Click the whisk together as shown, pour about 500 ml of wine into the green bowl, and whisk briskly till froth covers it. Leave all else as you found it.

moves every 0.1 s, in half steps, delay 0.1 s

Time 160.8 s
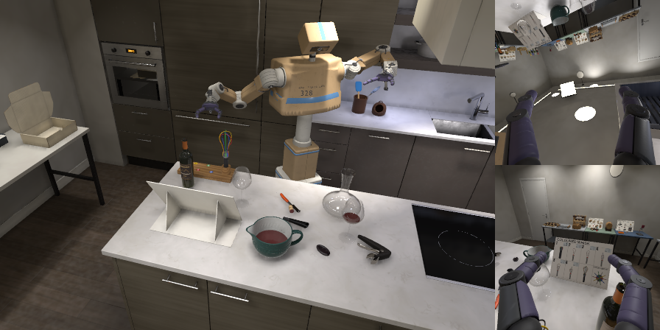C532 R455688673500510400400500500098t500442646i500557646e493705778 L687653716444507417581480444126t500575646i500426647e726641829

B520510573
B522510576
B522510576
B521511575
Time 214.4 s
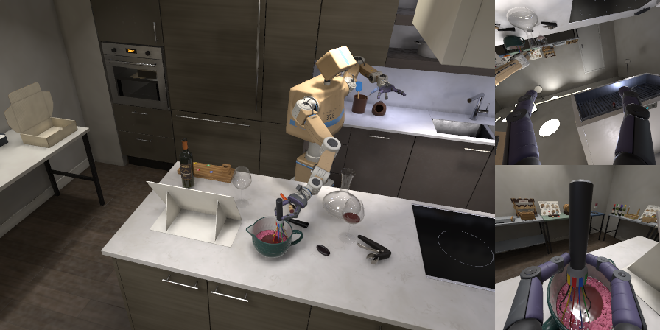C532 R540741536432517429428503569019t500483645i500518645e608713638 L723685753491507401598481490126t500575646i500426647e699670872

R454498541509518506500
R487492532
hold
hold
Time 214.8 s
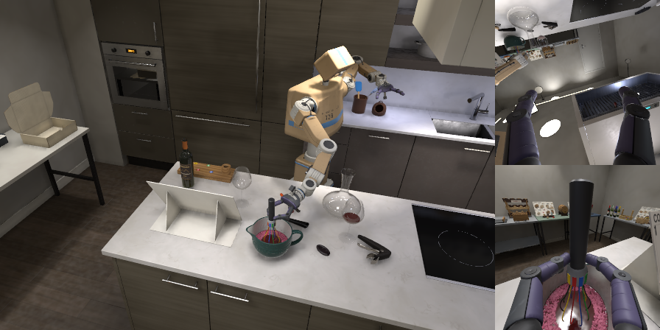C532 R532742540427517434433500574019t500483645i500518645e605714638 L721684752491507401597480490126t500575646i500426647e698670872

R495498505500502500500
R478498526504510501500
R480496541507514504500
R554496514505500497500
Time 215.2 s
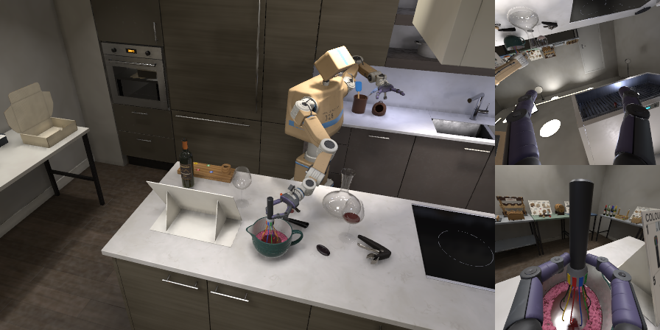C532 R529742544424518438437498577019t500483645i500518645e605714638 L721684752491507401597480490126t500575646i500426647e698670872

R613496473498482489500
R525496434486470491500
R391500420474468498500
R366500492488498506500
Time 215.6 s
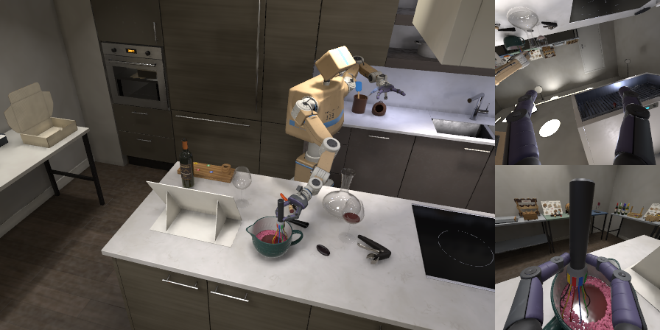C532 R537742535433517427427504568019t500483645i500518645e608713639 L722685753491507401598481490126t500575646i500426647e699670872

R435496594518540510500
R535492607525542508500
R635488527512506494500e589460524
R619494445494474488500
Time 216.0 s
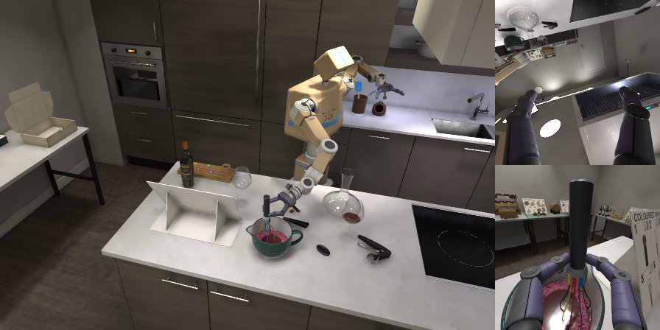C532 R531742547422519440439496579019t500483645i500518645e607715639 L721684752491507401597480490126t500575646i500426647e698670872

R469500411477464493500
R365504434476474499500
R386500531501514506500
R469494616526548512500
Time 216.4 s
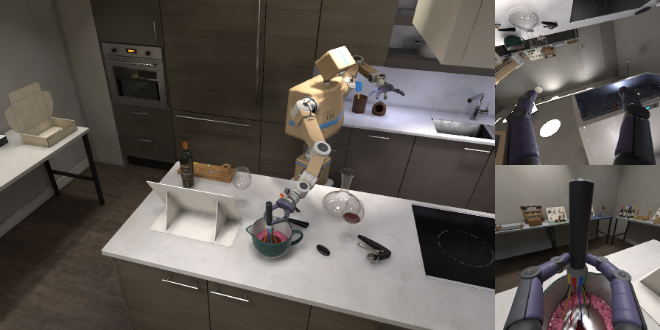C532 R525743533434514426426506567019t500483645i500518645e596717636 L720684752491507401597480490126t500575646i500426647e698670872

R580488582521530505500
R656488491504490491500
R568498425486468489500
R411504404472462496500
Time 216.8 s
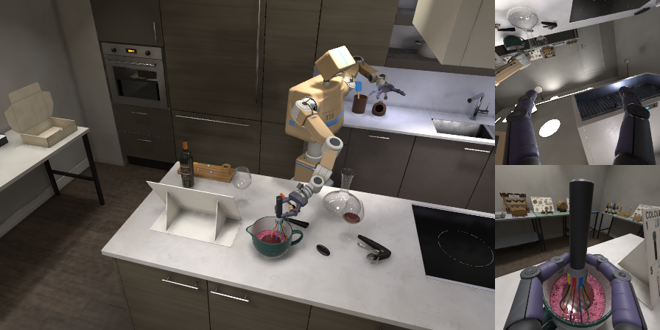C532 R544741541429520433431500573019t500482645i500518645e612713640 L722685753491507401598481490126t500575646i500426647e699670872

R361504470485490503500e398526472
R419496578512532509500
R514492618526546510500
R617488545515514497500
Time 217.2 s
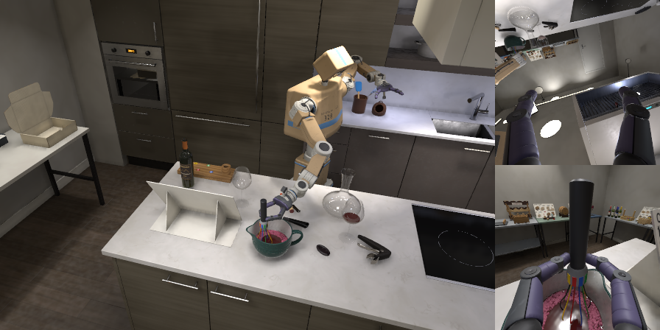C532 R524743543425517437435499576019t500483645i500518645e600716636 L719684752491507401597480490126t500575646i500426647e698670872

R634492455497478487500
R508498412479464491500
R375504420474468498500
R375502510497506505500
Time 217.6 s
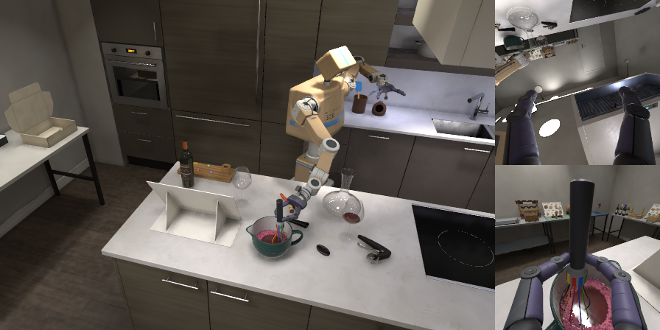C532 R536742535434516427427505568019t500483645i500518645e606714638 L722685753491507401598481490126t500575646i500426647e699670872

R444494608522546513500
R558488597523536507500
R650488508508496492500e581462523
R595496434491470488500e505484497
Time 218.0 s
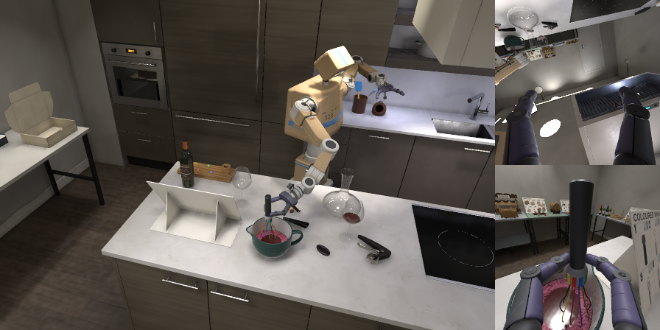C532 R533742547423520439438496578019t500483645i500518645e608715639 L722684753491507401598480490126t500575646i500426647e699670872

R436502405475464494500
R357504451479482501500
R403498556506524510500
R486494622526550512500
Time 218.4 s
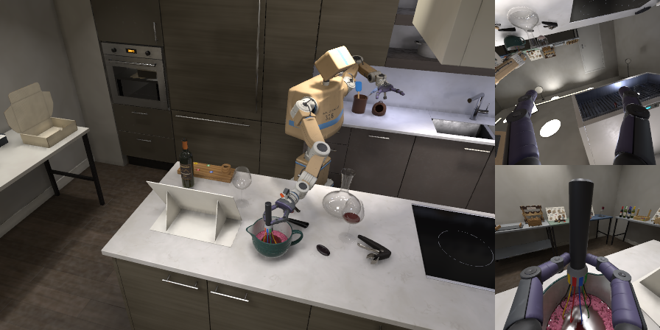C532 R525743534433514427427505568019t500483645i500518645e595717635 L720684752491507401597480490126t500575646i500426647e698670872

R598488566520522501500
R649490475501484488500
R532498421482466490500
R390504409472464498500
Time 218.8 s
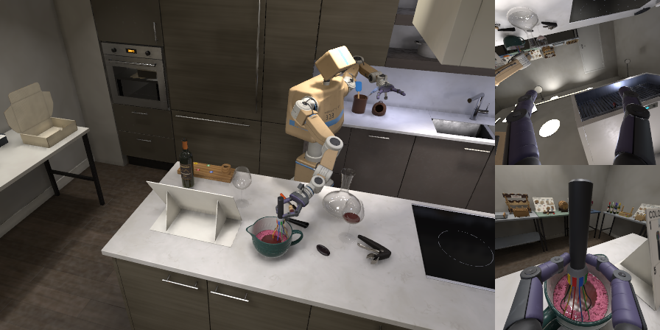C532 R544741541429520432431501572019t500483645i500518645e612712640 L722685753491507401598481490126t500575646i500426647e699670872

R365502488491498504500
R431496595518540510500e539486507
R537490609525542508500
R636488525511504496500
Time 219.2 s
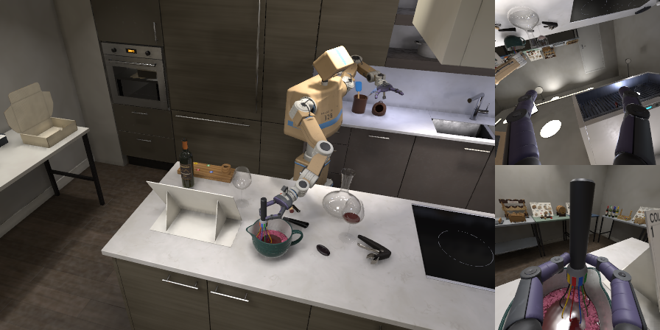C532 R524743545423518438437498578019t500483645i500518645e601716637 L720684752491507401597480490126t500575646i500426647e698670872

R613494444492474488500
R474502408477462493500
R363504436477476501500
R386500533503514507500
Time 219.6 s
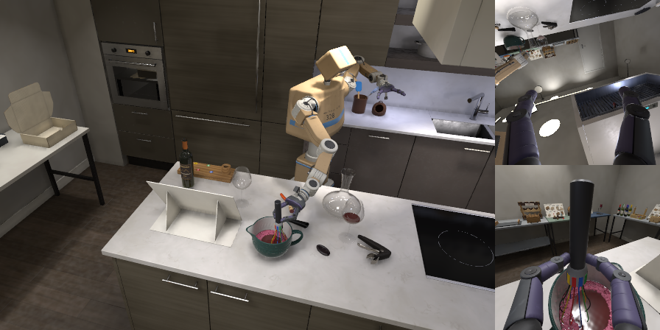C532 R534742534435515426426505567019t500483645i500518645e604715638 L722685752491507401598481490126t500575646i500426647e699670872

R463494617524548512500
R571488582519532504500
R642490491504492491500e566466517
R578496456496482491500e513482499
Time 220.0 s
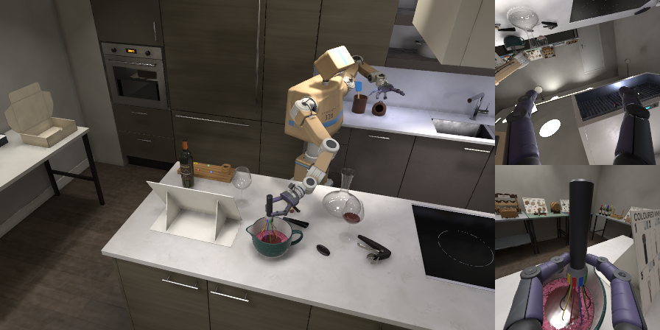C532 R535742546423519439437497578019t500483645i500518645e608715639 L722685753491507401598480490126t500575646i500426647e699670872

R459498474492494500500e461508483
R424500493493502505500
R459498501
hold
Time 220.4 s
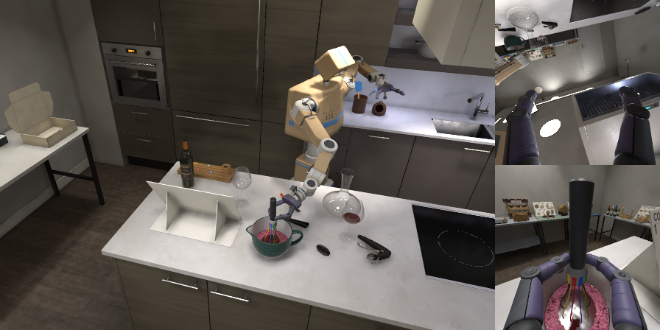C532 R532742540427517434433501575019t500483645i500518645e605714638 L720684752491507401597480490126t500575646i500426647e698670872

R503494505
hold
hold
hold
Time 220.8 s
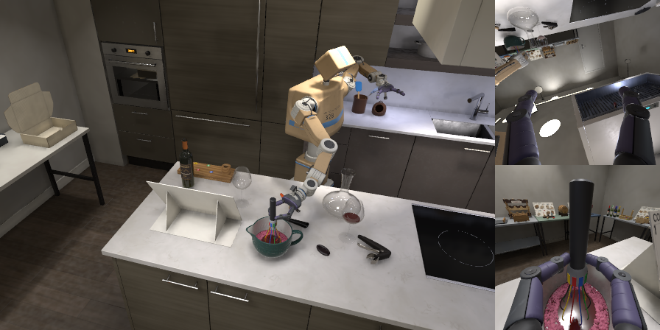C532 R533742540427517434433500575019t500483645i500518645e605714638 L721684752491507401598480490126t500575646i500426647e699670872

R497496505
hold
hold
hold
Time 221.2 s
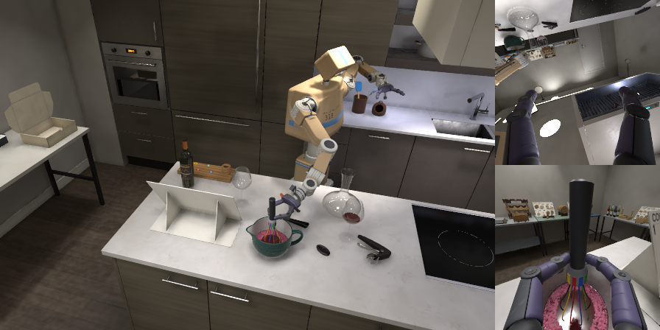C532 R532742541427517434433500575019t500483645i500518645e605714638 L721684752491507401597480490126t500575646i500426647e698670872

hold
R480496526505510503500
R476496544509514504500
R550496516507500495500
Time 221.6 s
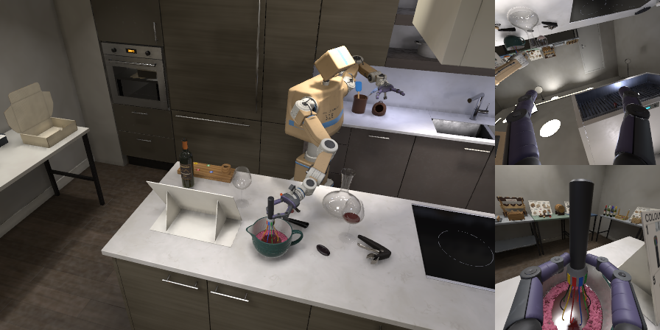C532 R530742544423518438437497577019t500483645i500518645e606714638 L721684752491507401597480490126t500575646i500426647e698670872

R611496472499482487500
R523496436483470492500
R393500420474466498500
R372500495492500506500
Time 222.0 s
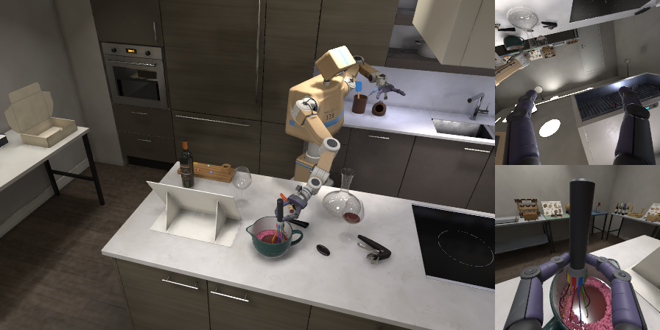C532 R537742536433517427427504568019t500483645i500518645e608713639 L722685752491507401598481490126t500575646i500426647e699670872

R432496599520542513500
R542492602523540505500
R644488517510502492500e585460524
R606494440491472488500e515484499
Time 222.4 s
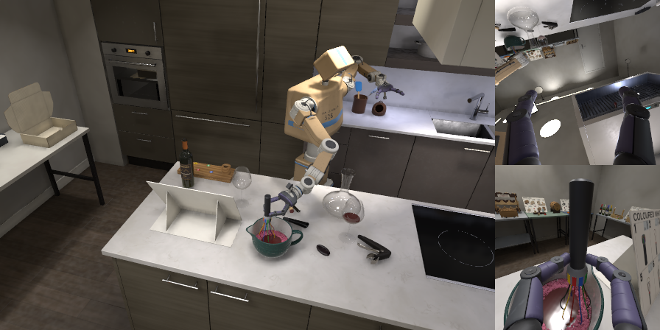C532 R532742547423520440438496578019t500483645i500518645e608715639 L721684752491507401597480490126t500575646i500426647e699670872

R453500409475464494500e403528467
R361504443479478501500
R397498546506520510500
R481494619526550512500
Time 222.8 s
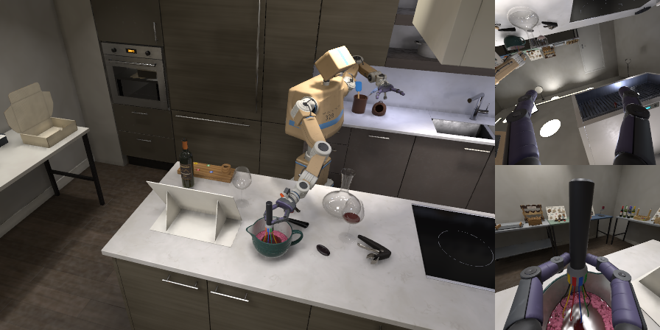C532 R525743535433514427427505568019t500483645i500518645e597716636 L720684752491507401597480490126t500575646i500426647e698670872

R597488568518524500500
R649488475500484490500
R535498420482466490500
R387504410472464496500
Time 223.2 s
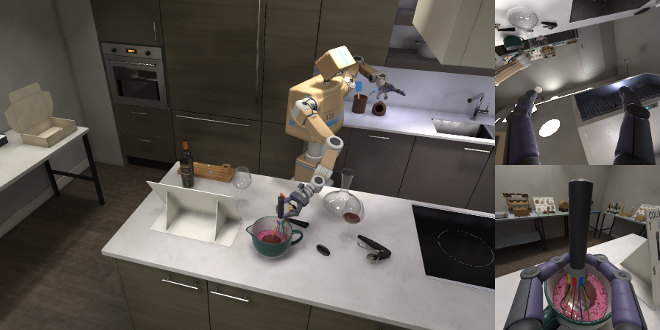C532 R544741541429520432431500572019t500482645i500518645e612712640 L722685753491507401598481490126t500575646i500426647e699670872

R366502492491498504500
R432496601520542513500e543490510
R546490605525540508500e603466526
R643488521510502494500
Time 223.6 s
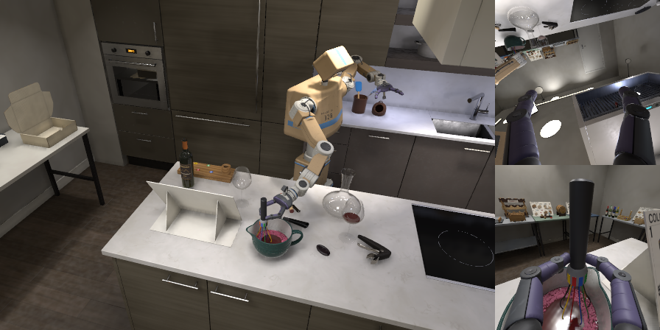C532 R524743545423518439437497578019t500483645i500518645e602716637 L720684752491507401597480490126t500575646i500426647e698670872

R604494442491474488500
R451502409477464493500
R361504443479478501500
R397500548506520510500
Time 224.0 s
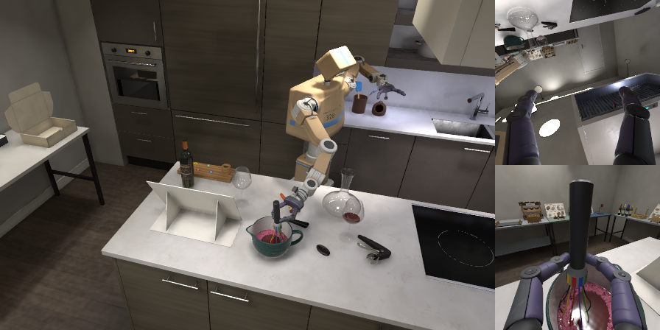C532 R532742534435515426425505566019t500483645i500518645e603715637 L722685752491507401598480490126t500575646i500426647e698670872

R483492619526550512500
R597488569518526500500
R649490475500484490500
R535498420484466490500e461504483
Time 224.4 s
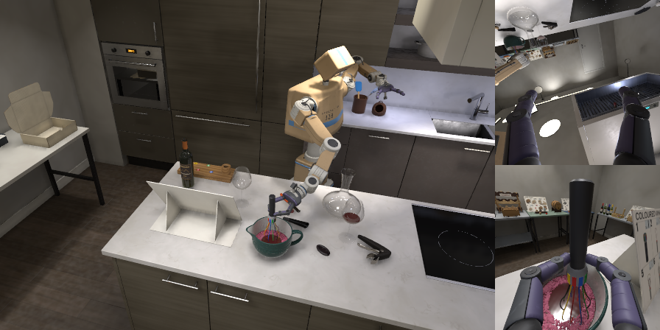C532 R538742545424520438436497577019t500483645i500518645e610714640 L722685753491507401598481490126t500575646i500426647e699670872

R389504411472464496500e362536458
R366502494491498504500
R432494601518542512500
R546490605525540508500
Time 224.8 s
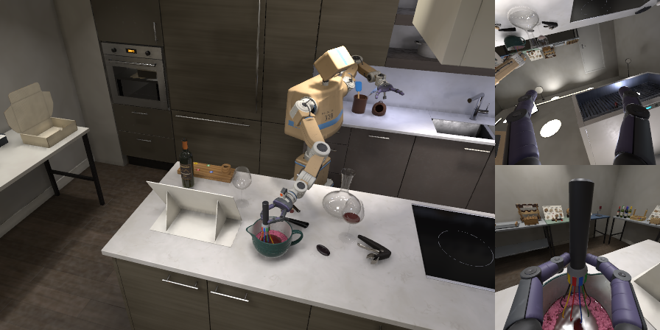C532 R524743537431516430429503570019t500483645i500518645e596717636 L719684752491507401597480490126t500575646i500426647e698670872

R645488523512504494500
R606492442492474488500
R454502407475464492500
R359504445479478501500
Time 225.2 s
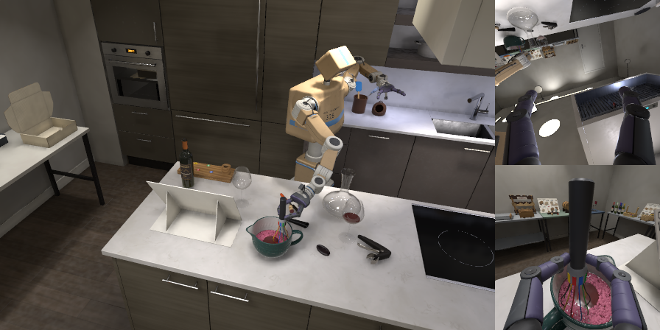C532 R542741538432519430429502570019t500483645i500518645e611712640 L723685753491507401598481490126t500575646i500426647e699670872

R396500550506520510500
R480492621524550512500e581476521
R597488568518524500500
R649490477502484490500
